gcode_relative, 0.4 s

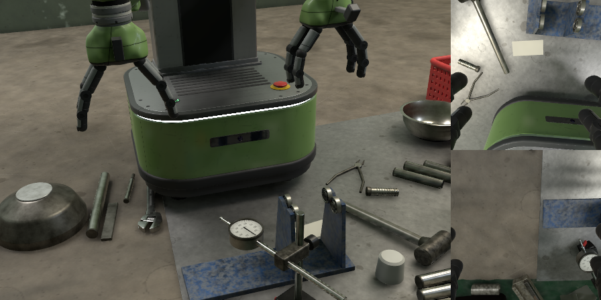R 415 -243 349, 0 0 -100, 0 100 0, 126, tips 18 -74 147, 18 74 147, -18 74 147, -18 -74 147. L 374 131 359, 3 2 -100, 6 -100 -1, 110, tips 18 63 147, 18 -63 147, -18 -63 147, -18 63 147. Camera 1179 -258 648, -87 20 -45, 25 97 -5

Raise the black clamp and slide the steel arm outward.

T1 G91 G1 X24.3 Y-68.8 Z-0.5
T2 G91 G1 X54.7 Y-58.9 Z-19.7 A1.1 B-5.0 C11.4 S84.9
T2 M100 (thumb) 0.0 -7.4 0.2
T2 M100 (index) 0.0 15.0 0.1
T2 M100 (middle) 0.0 15.0 0.1
T2 M100 (ring) 0.0 -15.0 0.1
